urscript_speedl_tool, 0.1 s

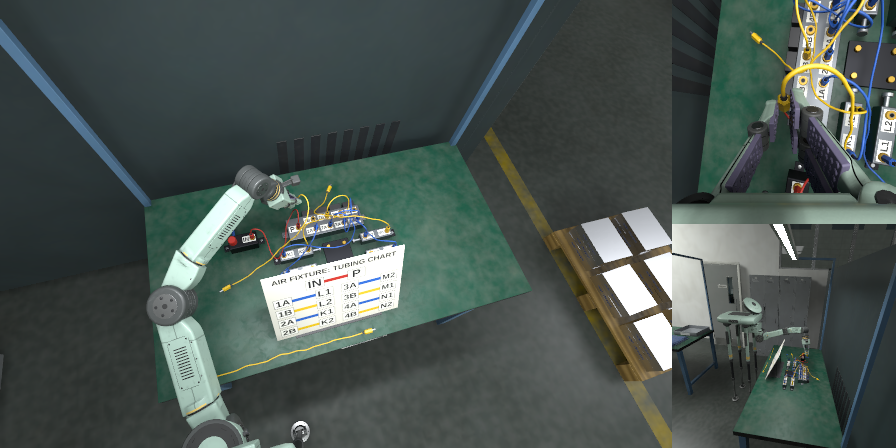R -65 992 552, 36 88 30, 41 14 -90, 12. Base. Camera 1189, 7 90 43, 100 -8 0

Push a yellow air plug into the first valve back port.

speedl(in_tool([0.035, 0.066, 0.138, 0.19, 0.48, -0.62]), a=5)
rq_move(255)
set_base([0.000, 0.000, 0.00])
